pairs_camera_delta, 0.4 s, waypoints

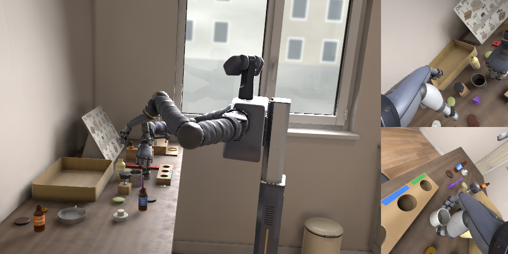R -222 221 1891, -16 97 21, 7 22 -97, 44, tips 15 17 124, 24 76 125, 6 76 126, -10 40 66, -21 39 60. L -231 64 1653, -6 97 22, 97 11 -23, 96, tips 15 12 123, 21 -106 124, 4 -106 125, -13 -107 122, -28 -104 102. Base. Camera 682, 6 -97 -22

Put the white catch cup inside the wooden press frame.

R: position x=+0 y=+3 z=+1 grip=-16 thumb thumb_x=+1 thumb_y=+12 thumb_z=-2 index index_x=-1 index_y=-4 index_z=-1 middle middle_x=+0 middle_y=-3 middle_z=-2 ring ring_x=+0 ring_y=+0 ring_z=-3 little little_x=+1 little_y=+0 little_z=-3 | L: position x=+0 y=+0 z=+0 | base forward=+0 left=+0 turn_left=+0.0
